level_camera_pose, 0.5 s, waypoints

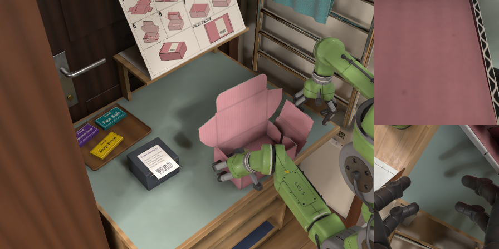R 366 1069 1096, -5 100 -3, -98 -4 22, 66, tips 18 -42 146, 18 41 145, -18 33 136, -18 -33 136. L 74 1121 938, -46 71 53, -78 -5 -62, 6, tips 18 17 128, 18 -5 126, -18 -6 127, -18 15 130. Base. Camera 1140, -3 71 71, 100 4 0
R592767524495600497402496522066t500500500i500500500m500500500r500500500 L519780485454571553422495438006t500500500i500500500m500500500r500500500 B500500500

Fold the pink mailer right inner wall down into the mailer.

R588767523475597494419476447043t500508490i500490484m500496495r500504495 L519781485453571553422495438000t501496498i500509495m500510494r500482489
